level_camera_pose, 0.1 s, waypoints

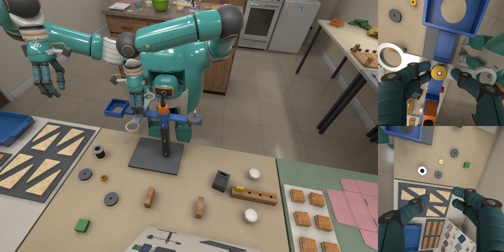R -409 377 501, 2 98 -21, 8 -22 -97, 38, tips 0 -28 145, 12 27 147, -12 27 147. L -166 483 549, 0 100 0, -1 0 100, 33, tips 0 26 145, 12 -25 146, -12 -24 147. Base. Camera 805, 3 73 68, 100 -4 0
R398594375502598479508478403038t500500500i500500500m500500500 L458621387500600500499500600033t500500500i500500500m500500500 B500500500

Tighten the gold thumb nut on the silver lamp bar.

R397594375501598479509479403039t500500501 L459621387500600500469500595033m500500499
